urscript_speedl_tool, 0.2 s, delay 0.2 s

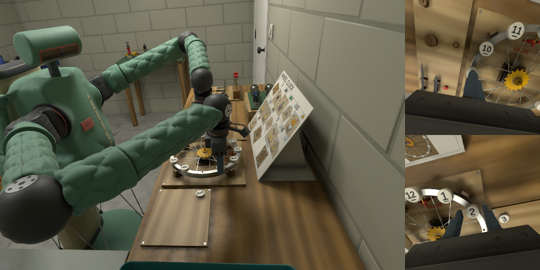R 20 499 692, 0 100 0, -7 0 -100, 45. L -24 480 930, 1 100 0, -8 0 -100, 0. Base. Camera 559, -4 48 88, 100 8 0

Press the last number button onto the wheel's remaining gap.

speedl(in_tool([-0.074, 0.089, -0.033, 0.01, 0.00, -0.42]), a=5) # right
rq_move(158) # right
speedl(in_tool([0.000, 0.000, 0.000, 0.00, 0.00, 0.00]), a=5) # left
rq_move(255) # left
set_base([0.000, 0.000, 0.00])
